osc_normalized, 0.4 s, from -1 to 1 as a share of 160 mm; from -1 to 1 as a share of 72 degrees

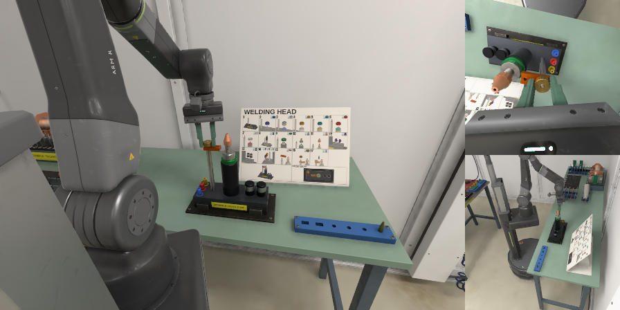R 360 -192 238, 1 0 -100, 16 99 0, 26. Base. Camera -247 -154 504, 87 -16 -46, -22 -97 -6

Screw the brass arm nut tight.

[0.002, -0.001, -0.005, 0.004, 0.005, 0.001, 0.34, 0.000, 0.000, 0.000]
